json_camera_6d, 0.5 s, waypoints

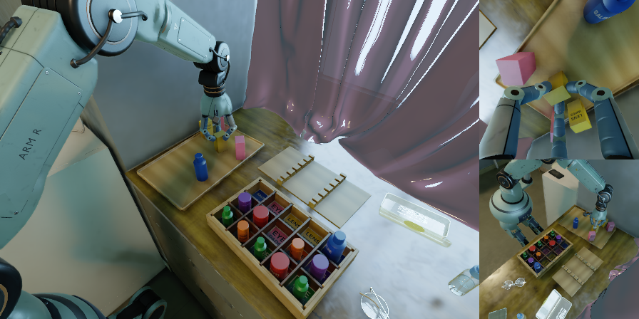R -66 -79 826, 2 73 68, -90 -28 33, 27, tips 0 -22 147, 18 11 146, -19 11 146. Base. Camera 573, -3 -73 -68
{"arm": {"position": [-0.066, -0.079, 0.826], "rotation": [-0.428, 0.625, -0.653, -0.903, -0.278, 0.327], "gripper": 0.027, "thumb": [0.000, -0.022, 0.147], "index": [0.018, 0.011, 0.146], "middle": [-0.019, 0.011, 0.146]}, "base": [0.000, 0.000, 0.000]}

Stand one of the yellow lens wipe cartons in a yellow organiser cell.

{"arm": {"position": [-0.065, -0.110, 0.793], "rotation": [-0.436, 0.624, -0.649, -0.900, -0.283, 0.333], "gripper": 0.012, "thumb": [0.000, -0.018, 0.145], "index": [0.013, 0.007, 0.144], "middle": [-0.012, 0.007, 0.144]}, "base": [0.000, 0.000, 0.000]}
